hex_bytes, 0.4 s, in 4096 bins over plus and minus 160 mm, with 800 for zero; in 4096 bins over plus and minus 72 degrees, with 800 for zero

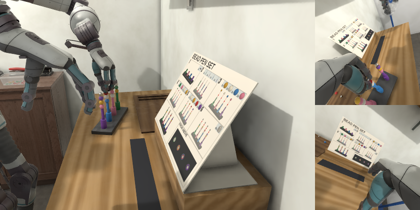R -226 193 500, 0 100 0, 100 0 -1, 119, tips 21 -14 152, 30 130 154, 6 130 155. L -230 307 988, 0 100 1, -79 -1 62, 2, tips 22 -47 153, 34 -71 155, 9 -67 153. Base. Camera 482, 0 37 93, 100 1 0

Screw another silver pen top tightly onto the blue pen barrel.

8008008008008008000008008008008008008008008008007E57FC8027FF7FFAC7FFF7FA7F48017F68287F17FF80E7FB800800800
